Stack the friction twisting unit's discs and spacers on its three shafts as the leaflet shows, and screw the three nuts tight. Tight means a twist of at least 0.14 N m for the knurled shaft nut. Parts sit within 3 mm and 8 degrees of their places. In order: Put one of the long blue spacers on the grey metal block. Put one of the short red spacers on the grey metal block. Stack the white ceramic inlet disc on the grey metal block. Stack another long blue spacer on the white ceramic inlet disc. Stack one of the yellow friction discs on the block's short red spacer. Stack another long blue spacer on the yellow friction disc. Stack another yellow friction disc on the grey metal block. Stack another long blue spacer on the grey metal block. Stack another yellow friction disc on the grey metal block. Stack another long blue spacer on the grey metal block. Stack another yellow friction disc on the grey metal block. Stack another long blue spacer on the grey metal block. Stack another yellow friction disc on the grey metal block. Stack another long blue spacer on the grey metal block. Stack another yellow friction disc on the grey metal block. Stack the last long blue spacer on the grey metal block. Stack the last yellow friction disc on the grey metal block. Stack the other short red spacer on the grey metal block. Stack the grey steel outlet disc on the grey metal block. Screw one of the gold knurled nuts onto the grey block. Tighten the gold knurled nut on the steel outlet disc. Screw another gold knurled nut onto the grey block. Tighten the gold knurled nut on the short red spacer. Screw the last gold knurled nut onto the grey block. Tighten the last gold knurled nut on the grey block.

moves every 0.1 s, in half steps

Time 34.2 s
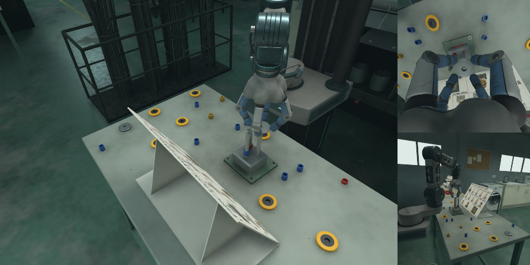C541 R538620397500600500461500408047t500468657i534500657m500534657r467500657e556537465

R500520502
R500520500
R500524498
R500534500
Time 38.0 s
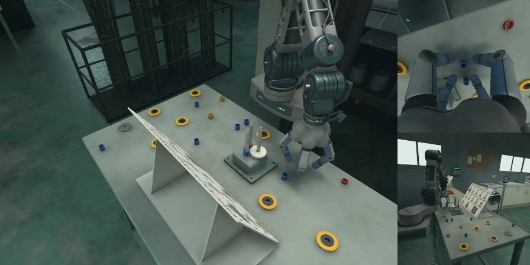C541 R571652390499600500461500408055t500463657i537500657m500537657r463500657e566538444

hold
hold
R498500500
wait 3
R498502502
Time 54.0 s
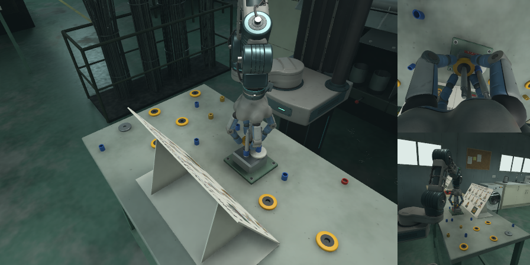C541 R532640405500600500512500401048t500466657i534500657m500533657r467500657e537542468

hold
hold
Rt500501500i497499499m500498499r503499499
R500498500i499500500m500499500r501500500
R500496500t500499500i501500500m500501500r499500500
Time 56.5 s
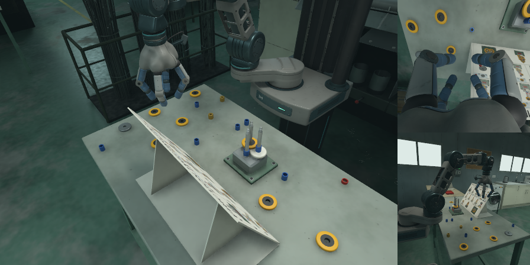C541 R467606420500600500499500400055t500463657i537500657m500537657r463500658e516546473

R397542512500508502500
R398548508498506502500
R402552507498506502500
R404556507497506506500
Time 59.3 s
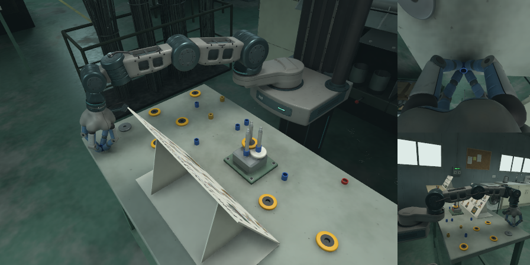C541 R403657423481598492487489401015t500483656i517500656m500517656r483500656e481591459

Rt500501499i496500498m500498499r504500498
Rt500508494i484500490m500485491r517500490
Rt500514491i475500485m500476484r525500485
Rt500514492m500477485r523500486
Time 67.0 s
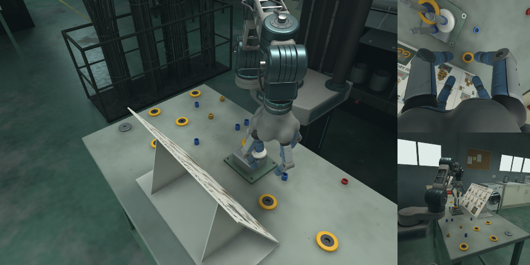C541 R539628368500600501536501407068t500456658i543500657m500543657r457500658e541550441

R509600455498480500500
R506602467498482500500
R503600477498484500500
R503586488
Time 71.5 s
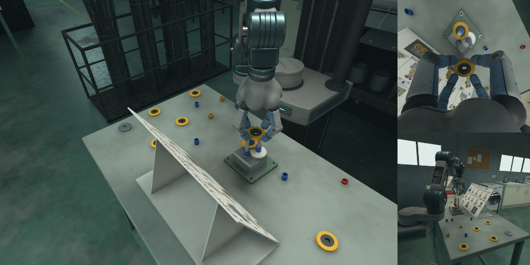C541 R532615387500600500559500419047t500468658i534500657m500534658r468500658e538543460

R484502550500498500500
R488522538
R494522519
R499508506502500500500
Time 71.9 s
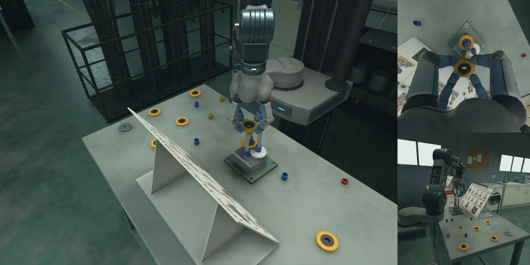C541 R529617396500600499560500420047t500468658i534500657m500534658r468500658e537541468

hold
hold
hold
R498508498
R496518498
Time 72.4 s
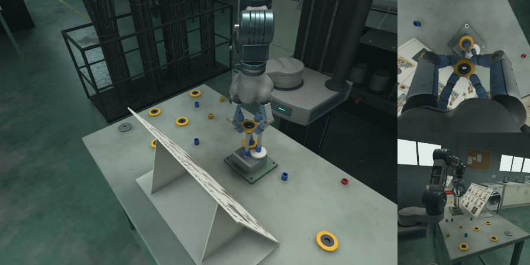C541 R529617396500600500560500420047t500468658i534500657m500534658r468500658e537541467

R496522500
R498522502
R500520500
R500522500
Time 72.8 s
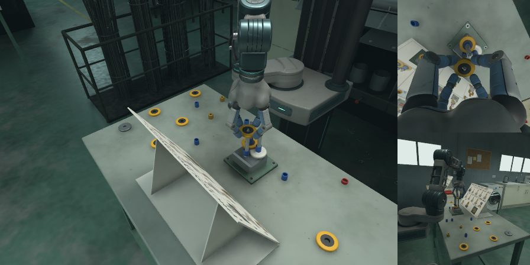C541 R528622396500600500560500420047t500468658i534500657m500534658r468500658e537542466

R500532500e496512496
R500544500
R500552500
R500556498
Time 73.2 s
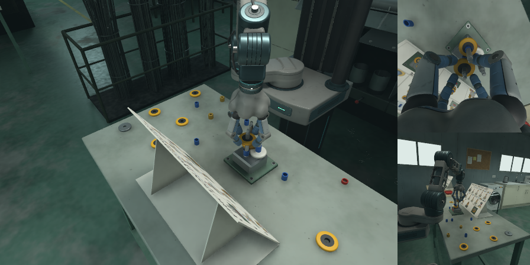C541 R528631396500600500560500420047t500468658i534500657m500534658r468500658e536544465

R500550500
R500538500498500500500
R500522500
hold
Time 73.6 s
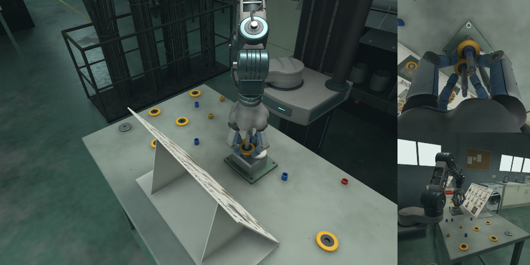C541 R529639396500600500560500420047t500468658i534500657m500534658r468500658e536545462

hold
R500498500t500503499i497499499m500496499r504499499
R500496500t500501500i499500500m500499500r501500500
R500494500t500499500i501500500m500501500r499500500
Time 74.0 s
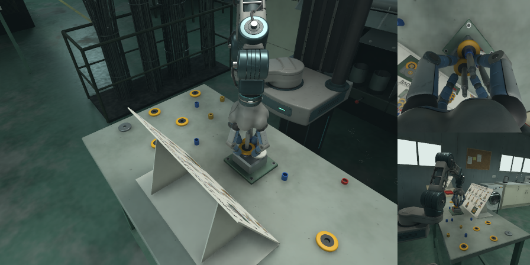C541 R528639396500600500560500420048t500468658i534500657m500535658r467500658e536545463

R500490500t500497500i503500500m500503500r497500500
R500466500t500496500i504500500m500504500r496500500
R500438500m500502500
R500414500t500497500i501500500r497500500
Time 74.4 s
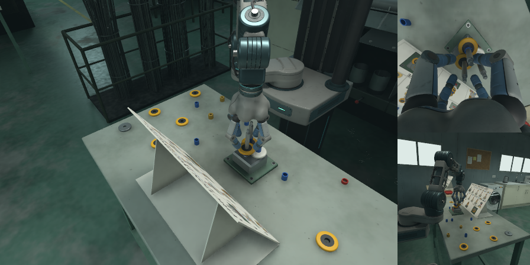C541 R528629396500600499560500420055t500464658i538500657m500538658r464500658e536544465

R496402502i499500500
R481406514
R461426531
R439468547
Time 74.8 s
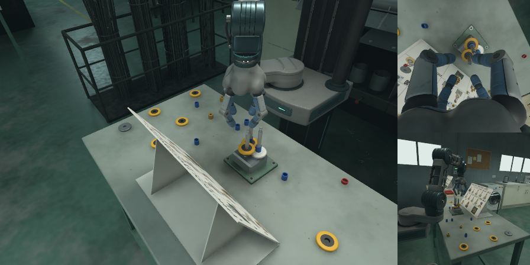C541 R523612400500600499560499420056t500462658i537500657m500538658r462500658e536541471

R422508557
R418536562
R422550559
R430560556
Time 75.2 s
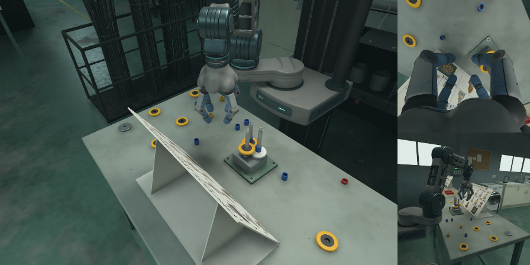C541 R507620413500600500560500420056t500462658i537500657m500538658r462500658e532541479

R431568552
R437574547
R442580543
R454586535
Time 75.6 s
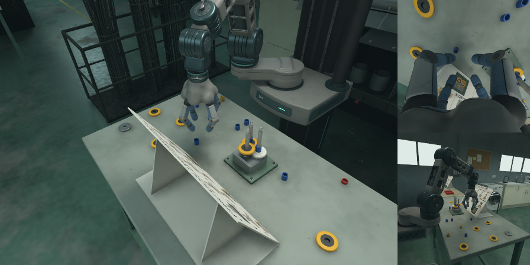C541 R495634421500600500560500420056t500462658i537500657m500538658r462500658e527542480

R463588528e473524491
R478580519
R489562509
R498534502
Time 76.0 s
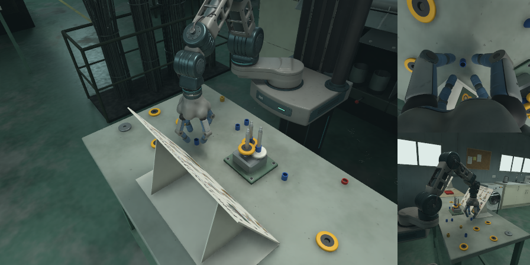C541 R490651426500600500560500420056t500462658i537500657m500538658r462500658e522547478

R500512500
hold
hold
hold
R498514500t500513500i489500501m500487500r513500500
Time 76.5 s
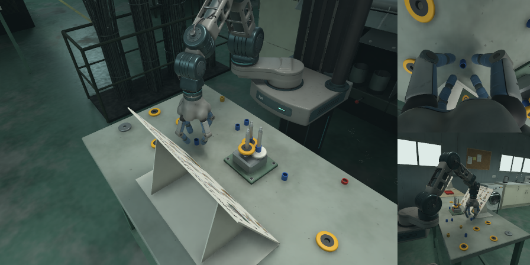C541 R490652426500600500560500420056t500462658i537500657m500538658r462500658e522547477

R496526500
R498528500t500513500i488500500m500487500r514500500
R500518500t500512499i487500499m500487499r513500499
R500510500t500506498i491500497m500492497r509500497
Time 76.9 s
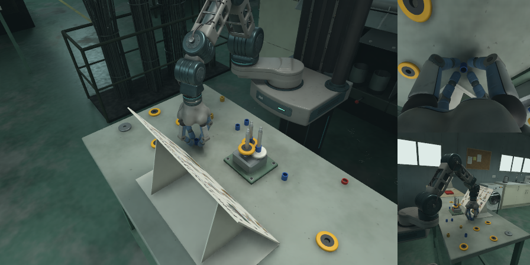C541 R489657426500600500560500420024t500479658i523500658m500522658r478500658e520549475

Rt500504500i496500500m500495500r505500500
Rt500504499i495500498m500494498r506500498
Rt500511495i485500492m500484492r516500492
Rt500517490i475500485m500475484r525500484
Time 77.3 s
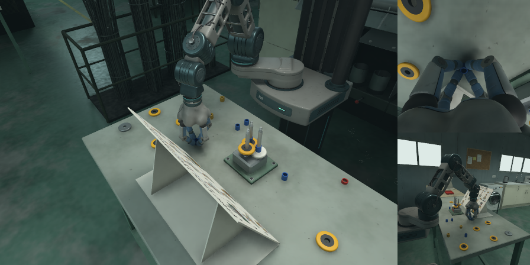C541 R489657426500600500560500420013t500484657i517500656m500516656r484500656e520549475

hold
hold
Ri476500485m500476484r524500484
hold
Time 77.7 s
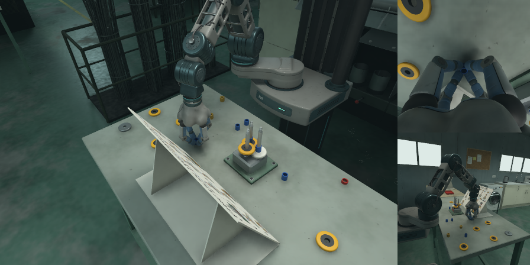C541 R489657426500600500560500420011t500485656i516500655m500515656r485500656e520549475

hold
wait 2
R500496500
R500492500
R500488500
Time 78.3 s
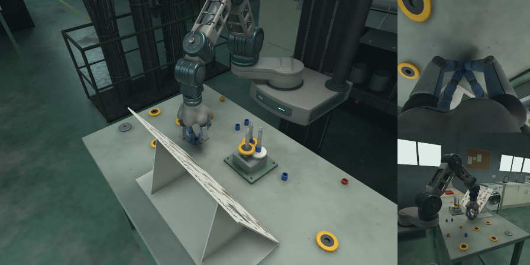C541 R489657426500600500560500420011t500485656i516500655m500515656r485500656e520549475

R502482500
R506466497
R511450491
R526432481
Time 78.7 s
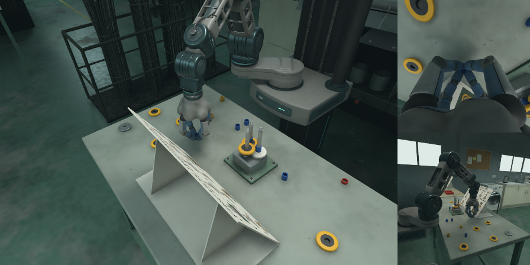C541 R490650425500600499560500420011t500485656i516500655m500515655r485500656e523546477

R541422469
R554418460
R563420453
R567424450
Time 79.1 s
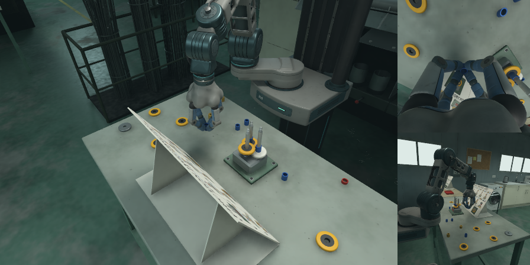C541 R501633417499600499560500420011t500485656i516500655m500515655r485500656e529542479

R571428448
R572434445
R574438443
R576446443
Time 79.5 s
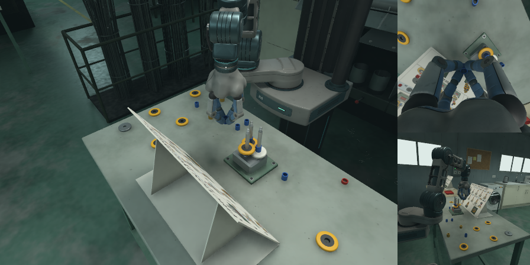C541 R516619406499600500560500420011t500485656i516500655m500515655r485500656e534541475

R574458445
R559488455
R539512469
R519516486
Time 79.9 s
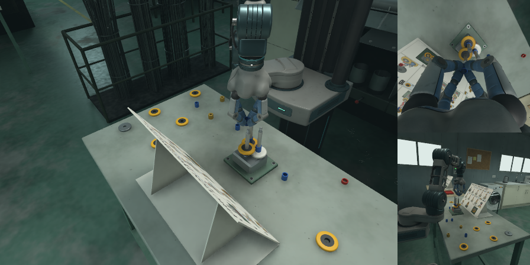C541 R528615397499600500560500420011t500485656i516500655m500515655r485500656e537541468

hold
hold
hold
R498508500
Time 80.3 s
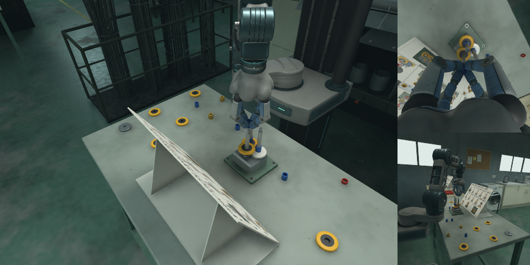C541 R529616396500600500560500420011t500485656i516500655m500515655r485500656e537541468

R498518500
R498522500
R498522500
R500520500
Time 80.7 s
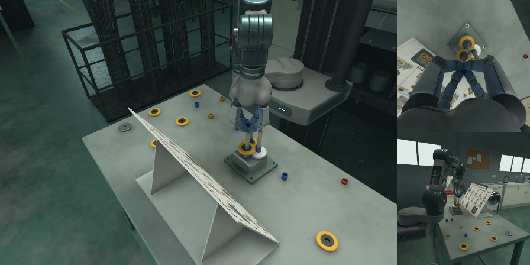C541 R529619396500600500560500420011t500485656i516500655m500515655r485500656e537542467

R500522500
R500530500
R500538500
R500546500e495514493
